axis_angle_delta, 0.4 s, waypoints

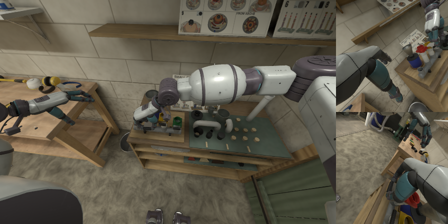R 437 156 255, 0 -1 -100, -5 100 -1, 23, tips 21 27 153, 22 87 155, 9 55 79. L 445 482 335, 36 -20 -91, -79 45 -41, 119, tips 21 14 152, 30 -130 154, 6 -130 154. Base. Camera 122 9 754, 65 7 -75, 11 -99 0

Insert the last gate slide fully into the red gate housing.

right position: -0.2 2.1 -1.6; rotation: 0.21 -0.17 -0.96 2.6; gripper: 0.8; thumb: 0.2 1.7 -0.3; index: 0.2 -1.6 -0.4; middle: 0.0 0.0 0.0
left position: 0.0 0.0 -0.1; rotation: -0.90 -0.42 -0.05 0.1
base: 0.0 0.0 0.0
